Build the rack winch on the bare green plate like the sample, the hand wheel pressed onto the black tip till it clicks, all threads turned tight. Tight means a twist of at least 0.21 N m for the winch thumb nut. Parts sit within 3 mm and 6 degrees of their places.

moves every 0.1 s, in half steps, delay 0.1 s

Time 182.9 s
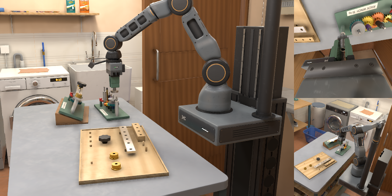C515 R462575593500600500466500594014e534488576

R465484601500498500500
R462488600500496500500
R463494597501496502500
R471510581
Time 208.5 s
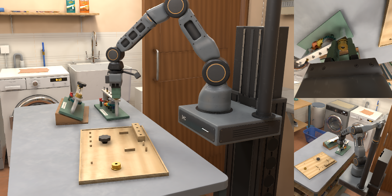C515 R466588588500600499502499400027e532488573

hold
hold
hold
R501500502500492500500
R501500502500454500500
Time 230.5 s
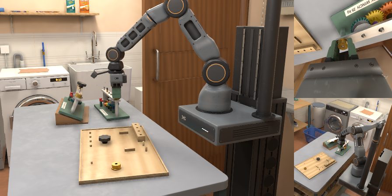C515 R466588588500600500506500600026e532488573

R499498498500606500500
R499498498498608501500
R499498498498608501500
R500498500498608501500
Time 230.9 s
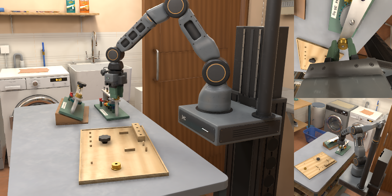C515 R466588588500600500578500563026e532488573

R500498500498606501500
R500498500498608501500
R500498500498608501500
R500498500500608500500
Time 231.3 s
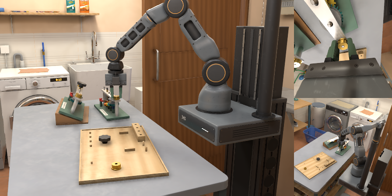C515 R466588588500600500599500486026e532488574

R500498500500606500500
R500498500500608500500
R500498500500608500500
R500498500500608500500
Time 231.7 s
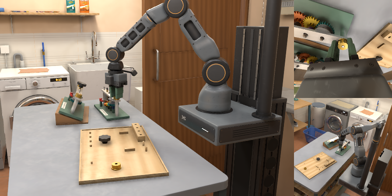C515 R466588588500600499558500418026e532488574

R500498500500602500500
R500498500500562500500
R500498500500522500500
hold
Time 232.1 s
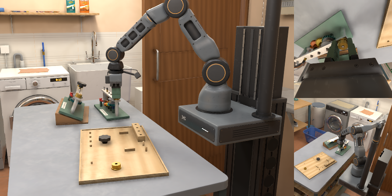C515 R466588588500600500503500400026e532488574

hold
R500498500500500500511
hold
hold
hold
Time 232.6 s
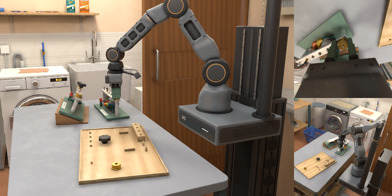C515 R466588588500600500502500400033e532488574

hold
hold
R502500499500492500500
R502500499500456500500
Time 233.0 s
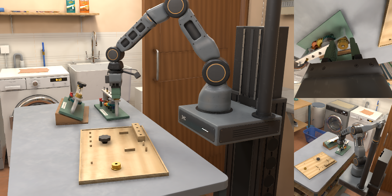C515 R466588588500600500509500400037e532488573

R500500500500418500500
R500500500500400500500
R500500500500396500500
R500500500500398500500
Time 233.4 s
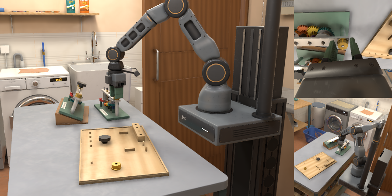C515 R466588588500600500575500434037e532488573

R500500500500398500500
R500500500500398500500
R500500500500398500500
R500500500500396500500
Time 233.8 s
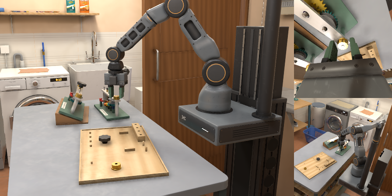C515 R466588588500600500600500496037e532488573

R500500500500398500500
R500500500500398500500
R500500500500396500500
R500500500500396500500
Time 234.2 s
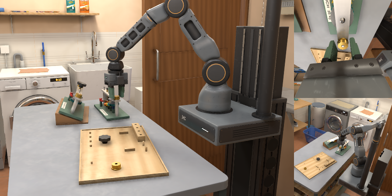C515 R466588588500600499573500568037e532488573

R500500500500398500500
R500498500500398500500
R500498500500406500500
R500500500500440500500
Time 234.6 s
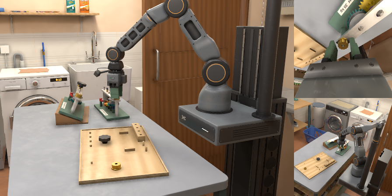C515 R466588588500600499501501600037e532488573

hold
hold
R500500500500500500463
hold
hold
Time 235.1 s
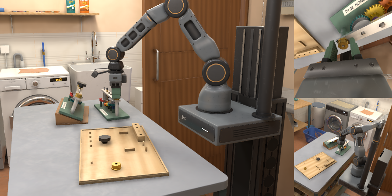C515 R466588588500600499497501600034e532488573

hold
hold
hold
R499500498500508500500
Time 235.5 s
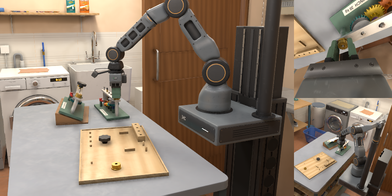C515 R466588588500600499497501600026e532488574

R499500498500540500500
R499500498500576500500
R499500498500592500500
R500500500500596500500
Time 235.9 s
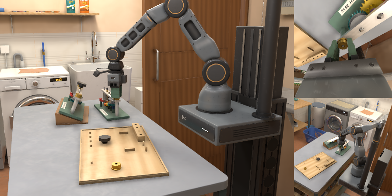C515 R466588588500600499535501594026e532488573

R500500500500596500500
R500500500500594500500
R500500500500594500500
R500500500500592500500
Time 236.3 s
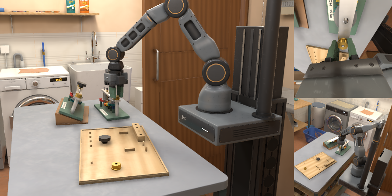C515 R466588588500600500592500539026e532488573

R500498500500596500500
R500498500500596500500
R500498500500594500500
R500498500500596500500
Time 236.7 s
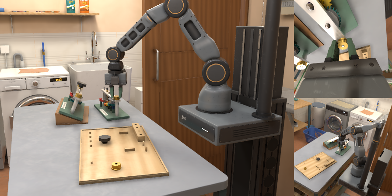C515 R466588588500600500597500477026e532488573

R500498500500596500500
R500498500500590500500
R500498500500556500500
hold
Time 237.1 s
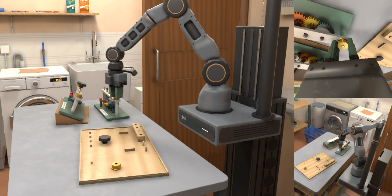C515 R466588588500600500563500423027e532488573

hold
hold
R500500500500504500511
hold
hold
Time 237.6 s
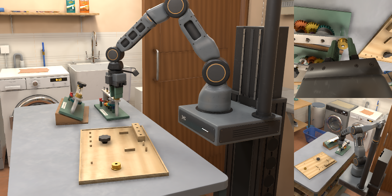C515 R466588588500600500560500420027e532488573

hold
hold
hold
R500486497500500500500
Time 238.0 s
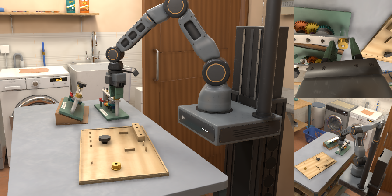C515 R466588588500600500560500420038e532488573

R501462494500498500500
R503454468500488500500
R505466429500476500500
R507486402500466500503
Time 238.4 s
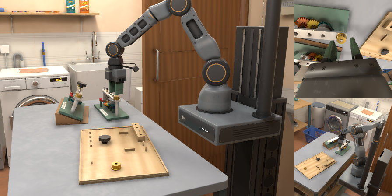C515 R466580580500600500567500426038e537485570

R508506394500462500500
R509516391500462500500
R510520393499462498500
R509522391497462500500
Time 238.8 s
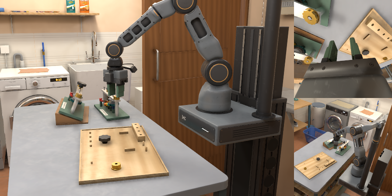C515 R468582559500600500583500445038e538484562

R509522391498462501500
R510522393500462500500
R510520393499464498500
R509522391499462498500
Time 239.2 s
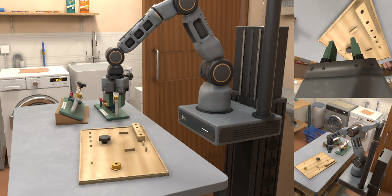C515 R471586536500600500596500471041e535487552

R509522391498462501500
R509520391498462501500
R509520391500462500500
R507522392499462498500
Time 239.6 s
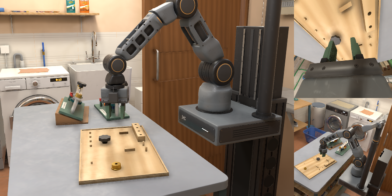C515 R473591512500600500600500500041e532491541

R507522392497462500500
R508520394498462501500
R509520391500462500500
R509522391500464500500
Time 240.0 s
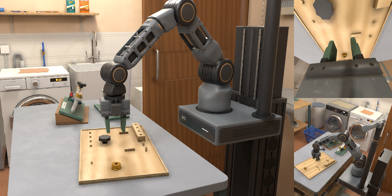C515 R475595488500600500596500529041e530500529

R509522391497462500500
R509524401497464500500
R506528418500472500500
R503528443500480500500
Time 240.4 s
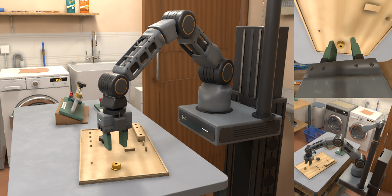C515 R477601463501600500583499556041e528511517

R501522472498490501500
R500514490
hold
hold
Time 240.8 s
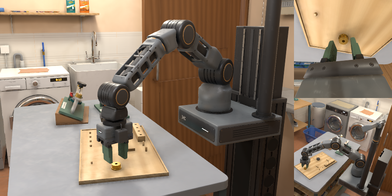C515 R478604459500600500581500559041e528515514

hold
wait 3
R498502501
hold
hold
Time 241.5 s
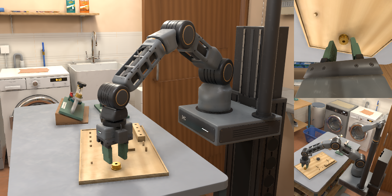C515 R477605459500600500581500559041e527515514

hold
R503512500500498500500
R504522502
R503518500
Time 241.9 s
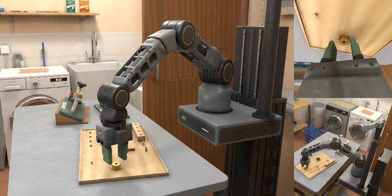C515 R478607460500600500580500560041e527516514

R502510499
R500512500
R500516500
hold
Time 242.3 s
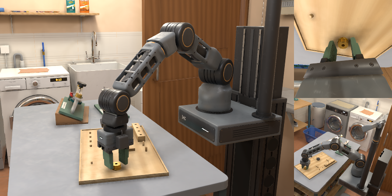C515 R478610459500600500580500560041e527517513

R500502500
R500500500500500500460
hold
hold
hold
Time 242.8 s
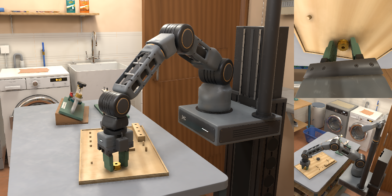C515 R478611459500600500580500560041e526518513

hold
hold
hold
hold
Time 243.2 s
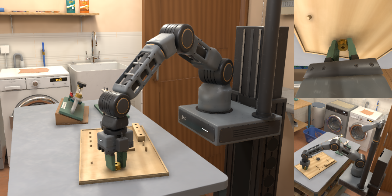C515 R478611459500600500580500560026e527518513

R500496503
R497478512500498500500
R494458529500494500500
R490452557500488500500
